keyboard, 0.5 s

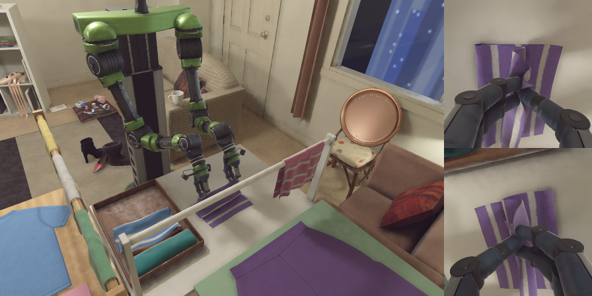R -39 896 871, 11 98 -14, -53 18 83, 0, tips 0 -4 144, 12 5 146, -12 1 145. L 93 896 970, 11 98 -14, 60 -18 -78, 0, tips 0 9 146, 12 -4 147, -12 -4 147. Base. Camera 1004, 3 59 80, 100 -5 0

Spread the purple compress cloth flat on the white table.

R> d3 f4 s4 L> d3 f4 s4 B -6 0 0.0
